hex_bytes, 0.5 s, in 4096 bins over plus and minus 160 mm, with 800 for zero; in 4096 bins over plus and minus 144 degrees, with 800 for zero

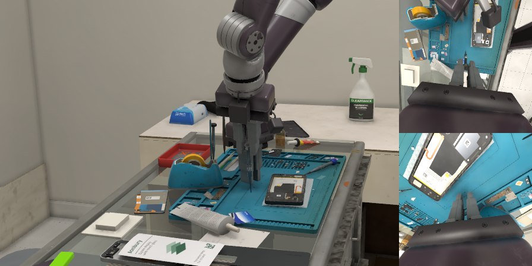R 92 458 1326, 1 100 5, -74 4 -67, 12. L 77 343 1165, 6 94 34, 93 7 -35, 14. Base. Camera 486, -1 26 96, 100 3 0

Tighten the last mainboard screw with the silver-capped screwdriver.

81A78F80A8207D0A98DEA800800800800800800FFF800800800
